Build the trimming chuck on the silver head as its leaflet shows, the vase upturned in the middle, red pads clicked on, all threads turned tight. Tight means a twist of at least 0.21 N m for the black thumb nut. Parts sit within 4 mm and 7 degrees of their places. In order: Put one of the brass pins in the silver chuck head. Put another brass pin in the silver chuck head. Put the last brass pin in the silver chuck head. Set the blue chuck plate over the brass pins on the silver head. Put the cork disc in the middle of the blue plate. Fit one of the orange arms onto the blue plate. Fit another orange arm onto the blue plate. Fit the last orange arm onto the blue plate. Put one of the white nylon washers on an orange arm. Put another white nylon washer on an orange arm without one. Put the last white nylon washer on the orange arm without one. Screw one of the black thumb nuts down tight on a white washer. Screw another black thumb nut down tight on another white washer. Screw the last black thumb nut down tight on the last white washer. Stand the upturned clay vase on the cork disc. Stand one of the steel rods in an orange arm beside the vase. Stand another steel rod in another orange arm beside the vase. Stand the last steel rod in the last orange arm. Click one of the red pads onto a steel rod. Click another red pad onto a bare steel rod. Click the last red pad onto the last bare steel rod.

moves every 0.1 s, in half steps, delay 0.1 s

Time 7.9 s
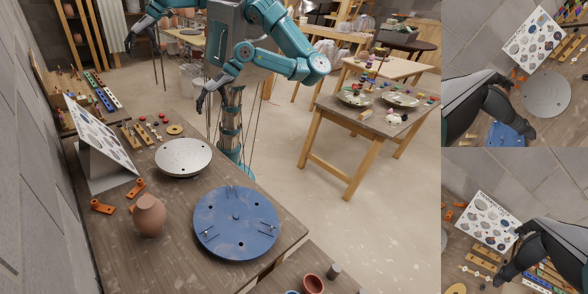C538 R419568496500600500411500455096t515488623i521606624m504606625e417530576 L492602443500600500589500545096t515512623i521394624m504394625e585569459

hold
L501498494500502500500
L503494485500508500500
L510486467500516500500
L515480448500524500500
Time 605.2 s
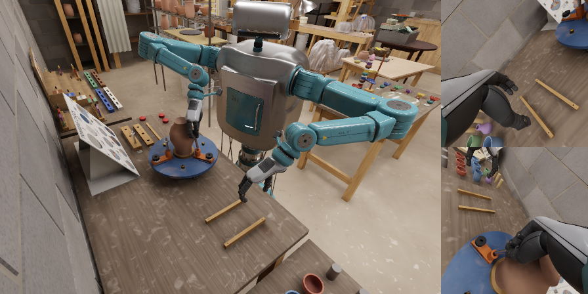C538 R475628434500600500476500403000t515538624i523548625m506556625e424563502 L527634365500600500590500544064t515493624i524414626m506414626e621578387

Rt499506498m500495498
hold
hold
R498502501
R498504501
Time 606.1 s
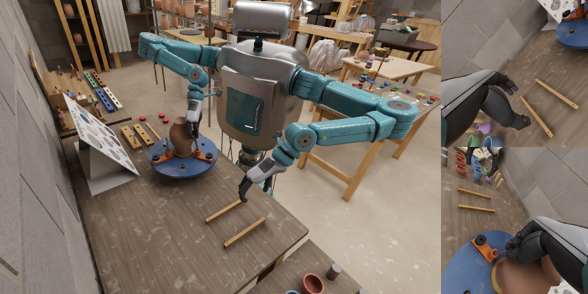C538 R475629434500600500476499403000t515537624i523548625m507556625e424564502 L527634365500600500590500544064t515493624i524414626m506414626e621578387

R500512500t499509497m499494497
R502508499t499508497
R505508496t499507497
R506506495t499506498
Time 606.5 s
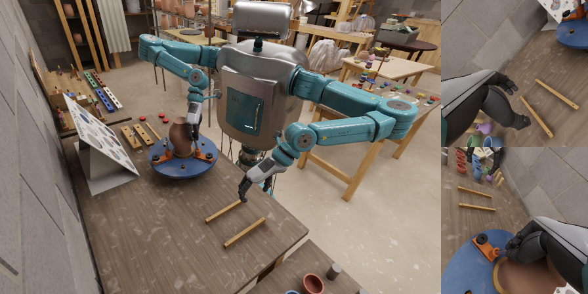C538 R475632434500600500476500403000t515538624i523548625m506556625e424566501 L527634365500600500590500544064t515493624i524414626m506414626e621578387

R506506495
R508506497t499507498
R506508498
R503510498
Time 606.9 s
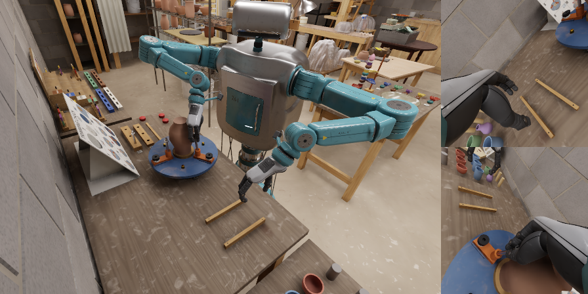C538 R476633433500600500476500403000t514537624i523548625m506555625e424567499 L527634365500600500590500544064t515493624i524414626m506414626e621578387

R503512498
R503514500t500509498i501504501
R500514500t500510497
R500514500i501503500
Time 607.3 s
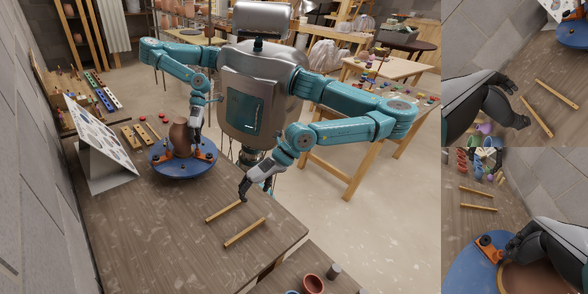C538 R477635433500600500476499403000t514537624i523549625m506555625e425568498 L527634365500600500590500544064t515493624i524414626m506414626e621578387

R498514501e502500499
R498512501i500502500e500498500
R498510501500500500500e500504500
hold
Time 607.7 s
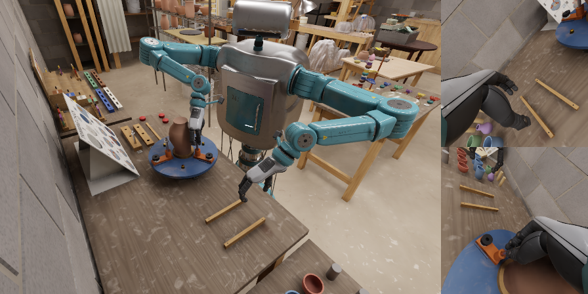C538 R477636433500600499476499403000t514538624i523549625m506555625e425568498 L527634366500600500590500544064t515493624i524414626m506414626e621577387

hold
hold
hold
R500500500
hold
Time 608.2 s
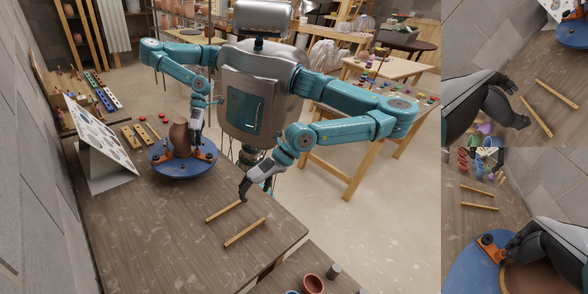C538 R477637433499600500476499403000t514538624i523549625m506555625e425568497 L527634365500600500590500544064t515493624i524414626m506414626e621577387

hold
hold
R500500500
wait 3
Rt500507498m500496498
R497504500t500502499i500501500m500499499
R496506501t500499500m500501500
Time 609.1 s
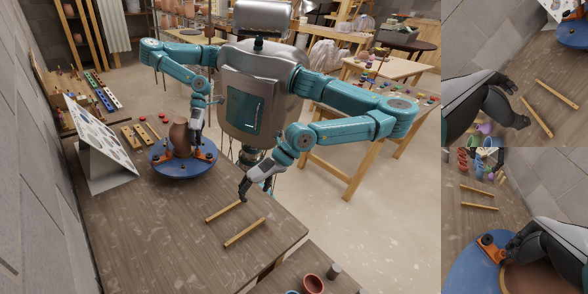C538 R477637433499600500476500403000t514537624i523549625m506556625e425568497 L527634365500600500590500544064t515493624i524414626m506414626e621577387

Rt500499500i500502501
Rt500498500i500504501m500502500
Rt500498500i501505501m500503500
Rt500494500i501511501m500507500
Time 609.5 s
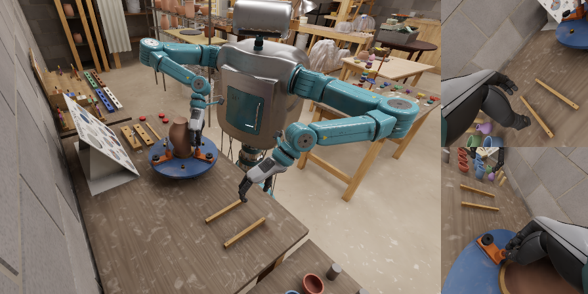C538 R477637433500600500476500403004t514535624i523550625m506558625e425569498 L527634365500600500590500544064t515493624i524414626m506414626e621577387

Rt501492500i501519500m500509500
Rt501495500i501519499m500505500
Ri500509499
Ri500501500
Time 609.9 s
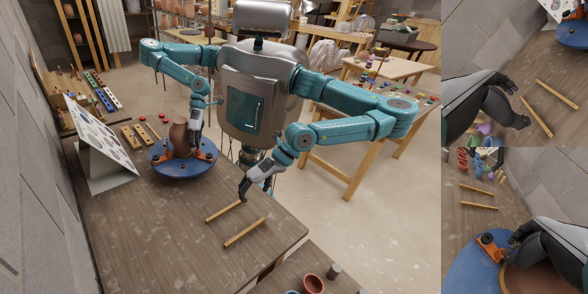C538 R477637433500600500476500403023t515529624i524568625m506566625e425569498 L527634365500600500590500544064t515493624i524414626m506414626e621577387

Ri500497500
hold
hold
hold
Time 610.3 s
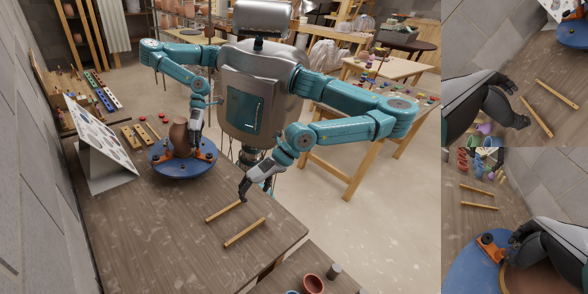C538 R477637433500600500476500403022t515528624i524566625m506565625e425569498 L527634365500600500590500544064t515493624i524414626m506414626e621577387

R500494500t500496500i500504500m501504500
R500486500t500493500i500507500m501507500
R500472500
R500460500
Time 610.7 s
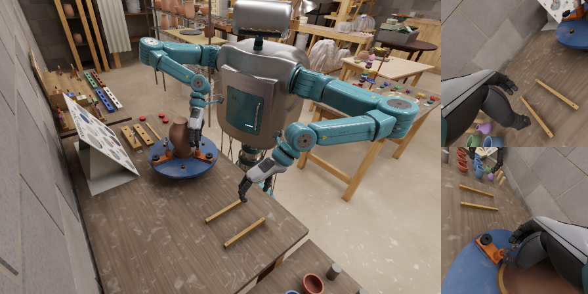C538 R477634433500600500476500403033t515523624i524571625m507571625e425567498 L527634365500600500590500544064t515493624i524414626m506414626e621577387

R500442500
R500426500e505450516 Le500502500
R497414502500498500500e504444528
R488412507500494500500e499450541
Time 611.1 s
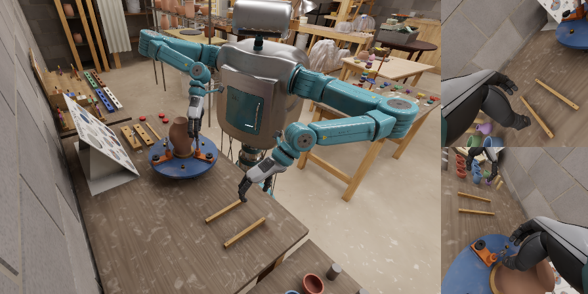C538 R477619433500600499477499403036t515522624i524572625m507572625e425557502 L527634365500600500590500544064t515493624i524414626m506414626e621577387

R470426513500486500500
R452442523500478500500
R430464534500472500500
R417478540500466500500
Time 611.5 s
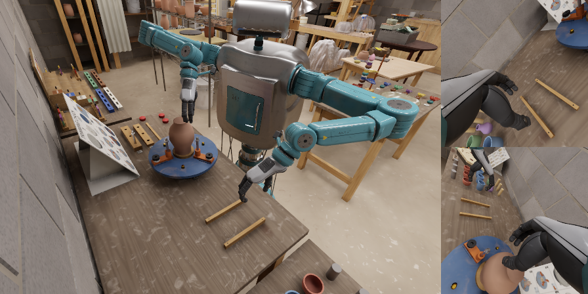C538 R467607438500600499491499400036t515522624i524573625m507572625e421555518 L527634365500600500590500544064t515493624i524414626m506414626e621577387

R411488545502462499500
R408490545502460499500
R409492543501460502500
R409498543501460502500
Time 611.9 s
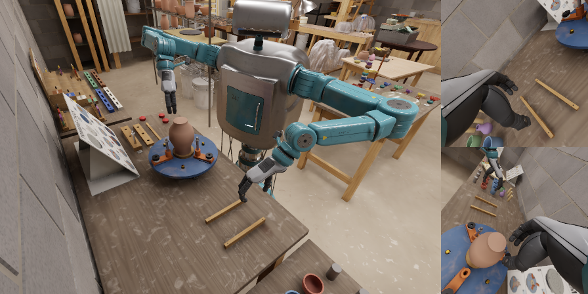C538 R448604447500600500519499402036t515522624i524573625m507572625e418564538 L527634365500600500590500544064t515493624i524414626m506414626e621577387

R412510544501462502500e503530549
R414526542501462502500e502526539
R418546539501464502500
R421562539500466500500
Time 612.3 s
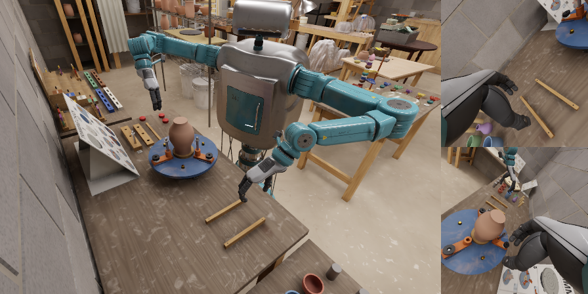C538 R430609456500600500544500410036t515522624i524573625m507572625e418571547 L527634365500600500590500544064t515493624i524414626m506414626e621577387

R423570538498466501500
R423574538500466503500
R423576538501466502500
R424576537501466502500
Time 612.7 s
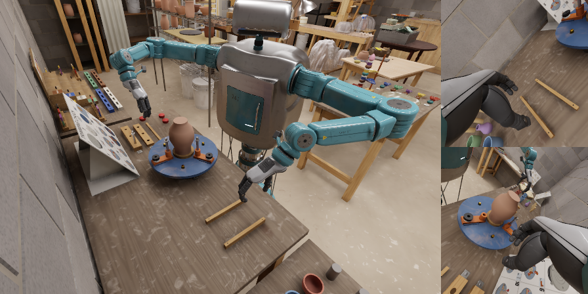C538 R414625464501600500565499424036t515522624i524573625m507572625e418578548 L527634365500600500590500544064t515493624i524414626m506414626e621577387

R426574535501468502500e494520469
R429572533501470502500e494518464
R438566528500474503500
R453556521500478503500
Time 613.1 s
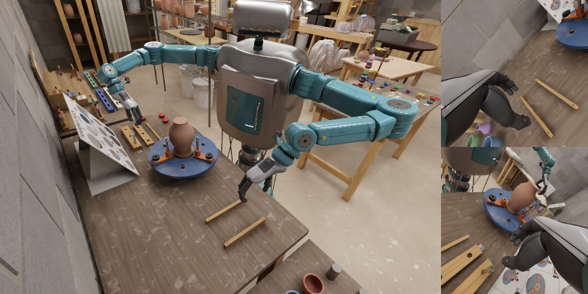C538 R399640471501600500580499439036t515522624i524573625m507572625e417583540 L527635365500600500590500544064t515493624i524414626m506414626e621578387

R473536514
R489520506501494502500
R496510501
R497506500
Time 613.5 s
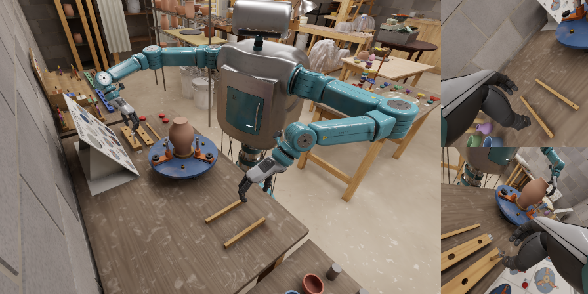C538 R395645473500600500583500445036t515522624i524573625m507572625e416585537 L527634365500600500590500544064t515493624i524414626m506414626e621578387

hold
R498502501
hold
hold
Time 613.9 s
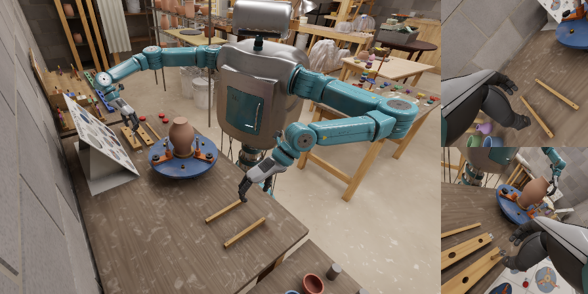C538 R395646473500600500583500445036t515522624i524573625m507572625e416585537 L527634365500600500590500544064t515493624i524414626m506414626e621578387

hold
R500508500t500505500i500495500m500496500
R501518502
R501532502t500505500i500495500m500496500
R502540503t500504500i500495500m500496500
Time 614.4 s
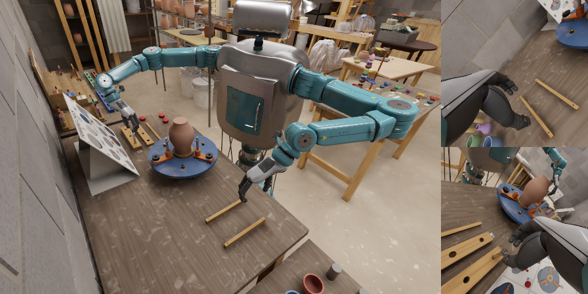C538 R395650474500600500583500445027t515526624i524568625m507569625e416587536 L527634365500600500590500544064t515493624i524414626m506414626e621578387

R501544502t500504500i500495500m500496500
R500540500t500504500i500495500m500496500
R500532500t500504500i500495500m500496500
R500520500t500504500i500495500m500496500
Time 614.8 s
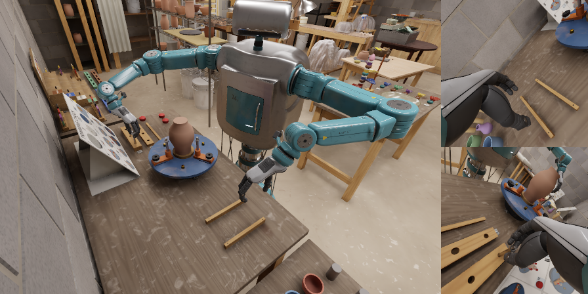C538 R395658474500600500583500445017t515531624i524562626m507564625e417591535 L527634365500600500590500544064t515493624i524414626m506414626e621578387

R500510500t500504500i500494500m500496500
Rt500504500i500494500m500495500
Rt500504500i500494500m500495500
Rt500504500i500494500m500495500
